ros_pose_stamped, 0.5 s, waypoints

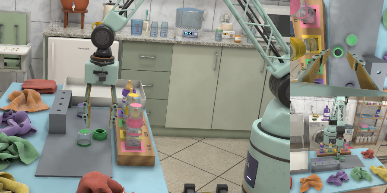R 745 -60 75, 0 0 -100, 99 -11 0, 76. Base. Camera 732 1453 683, -10 -95 -31, -99 8 8
pose: {position: {x: 0.7445, y: -0.0603, z: 0.0750}, orientation: {x: -0.744, y: -0.668, z: 0.001, w: 0.002}}
gripper: {position: 0.0759}
base: {forward: 0.0000, left: 0.0000, turn_left: 0.000}

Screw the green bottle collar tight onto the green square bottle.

pose: {position: {x: 0.7411, y: -0.0610, z: 0.0353}, orientation: {x: -0.745, y: -0.668, z: -0.001, w: 0.001}}
